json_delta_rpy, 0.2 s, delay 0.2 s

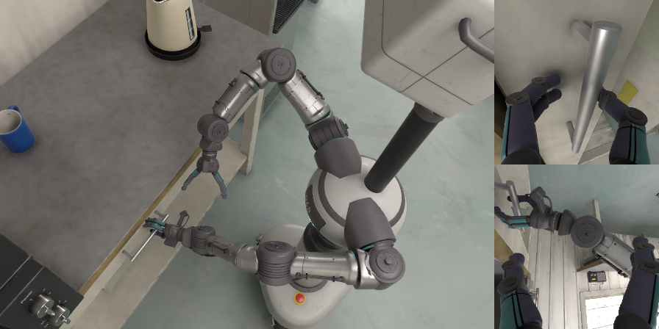R 373 -114 883, 25 60 -76, -92 39 0, 83, tips 0 -54 94, 8 53 95, -8 54 95. L 532 -99 747, 79 -51 -34, -24 25 -94, 27, tips 0 19 96, 8 -20 97, -8 -18 96. Camera 443 351 1856, -18 -46 -87, -97 23 7

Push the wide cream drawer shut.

{"right": {"position": {"x": -0.1, "y": 0.8, "z": 0.0}}, "left": {"position": {"x": -28.2, "y": 22.0, "z": 8.6}, "grip": 0.64, "thumb": {"thumb_x": 0.0, "thumb_y": 7.2, "thumb_z": 0.5}, "index": {"index_x": 0.0, "index_y": 0.9, "index_z": -0.5}, "middle": {"middle_x": 0.0, "middle_y": -7.2, "middle_z": 0.5}}}
